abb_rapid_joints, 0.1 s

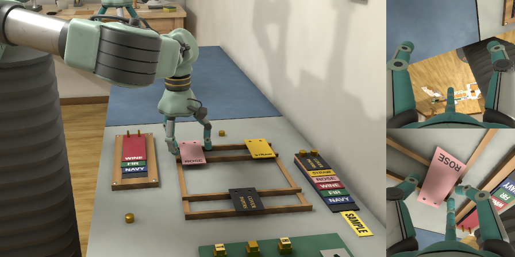R joints 79 43 -95 106 -131 96 47, 472 -210 853, 0 0 -100, -98 20 0, 56, tips 0 -71 147, 16 9 147, -16 10 147. L joints 106 43 -93 122 -112 110 -46, 403 176 1051, 0 0 -100, 0 -100 0, 142, tips 0 82 147, 71 -41 147, -71 -41 147. Torso joints 379. Base. Camera 228 -1071 1295, 28 87 -40, 95 -31 -1
T_ROB_R: MoveAbsJ [78.8,42.7,-95.0,105.7,-130.8,96.2,46.6], vmax, fine, tool0;
T_ROB_R: g_MoveTo 56.1;
T_ROB_R: Set_thumb [0.0,-70.7,146.6];
T_ROB_R: Set_index [16.3,9.3,146.9];
T_ROB_R: Set_middle [-15.9,9.8,147.2];
T_ROB_L: MoveAbsJ [105.9,42.9,-93.1,122.4,-111.8,110.0,-46.2], vmax, fine, tool0;
T_ROB_L: g_MoveTo 142.1;
T_ROB_L: Set_thumb [0.0,82.0,146.6];
T_ROB_L: Set_index [71.1,-41.1,146.5];
T_ROB_L: Set_middle [-71.1,-41.0,146.5];
Set_torso [379.5];
Set_base [0.0,0.0,0.0];

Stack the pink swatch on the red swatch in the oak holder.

T_ROB_R: MoveAbsJ [77.4,42.5,-95.2,104.9,-131.6,95.0,47.0], vmax, fine, tool0;
T_ROB_R: g_MoveTo 55.9;
T_ROB_R: Set_thumb [0.0,-70.9,146.6];
T_ROB_R: Set_index [16.5,9.2,146.9];
T_ROB_R: Set_middle [-16.0,9.8,147.1];
Set_base [0.1,-0.1,0.0];
